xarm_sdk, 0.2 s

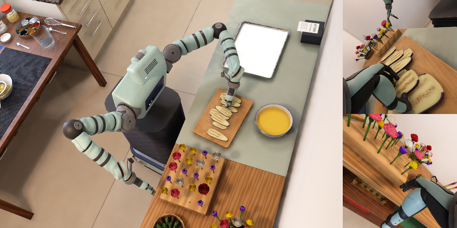R 338 -452 58, -5 0 -100, 100 0 -5, 81, tips 13 -10 103, 18 89 104, 3 90 105. L 482 192 23, 0 0 -100, -17 98 0, 23, tips 13 -15 91, 13 -63 92, 5 -36 62. Base. Camera 962 -657 1672, -39 33 -86, 84 51 -18
right.set_servo_cartesian([338.3, -451.5, 57.9, -177.4, -0.3, 90.0])
right.set_gripper_position(850)
right.move_thumb(12.6, -10.3, 103.3)
right.move_index(17.8, 89.0, 104.3)
right.move_middle(3.4, 89.6, 105.3)
left.set_servo_cartesian([482.3, 192.0, 23.2, 179.9, 0.1, -170.0])
left.set_gripper_position(239)
left.move_thumb(13.2, -14.5, 91.1)
left.move_index(13.4, -63.2, 91.9)
left.move_middle(5.2, -36.3, 62.4)
base.move(0.0, 0.0, 0.0)

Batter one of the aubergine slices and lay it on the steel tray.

right.set_servo_cartesian([338.5, -451.5, 57.8, -177.4, -0.3, 90.0])
left.set_servo_cartesian([482.4, 192.1, 22.5, 179.9, 0.1, -170.0])
left.set_gripper_position(204)
left.move_thumb(13.2, -16.5, 90.0)
left.move_index(13.4, -60.4, 90.9)
left.move_middle(5.2, -36.3, 59.4)
